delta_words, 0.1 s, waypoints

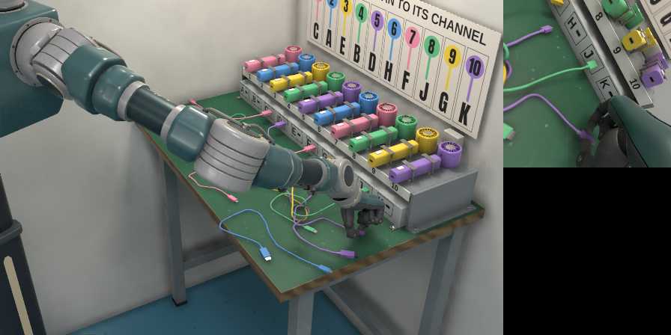R 246 880 1060, 15 97 -17, 64 4 77, 1, tips 18 34 106, 19 57 108, 7 45 62, -10 42 56, -22 41 51. Base. Camera 892, 0 55 83, 100 0 0

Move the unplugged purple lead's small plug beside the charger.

R down 3 away 10 ccw 4 close 1t501508496i501492495m500500500r500500500l501499501 B501500500
